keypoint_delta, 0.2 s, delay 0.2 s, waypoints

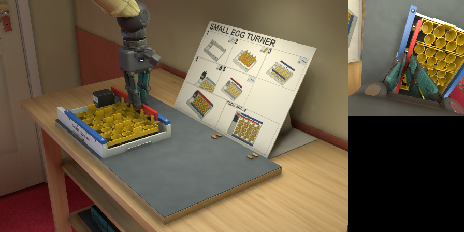R -112 472 1205, 1 100 0, -83 0 -56, 13. Camera 573, -1 40 92, 100 2 0

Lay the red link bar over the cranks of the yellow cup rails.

R500479494499501499499501499
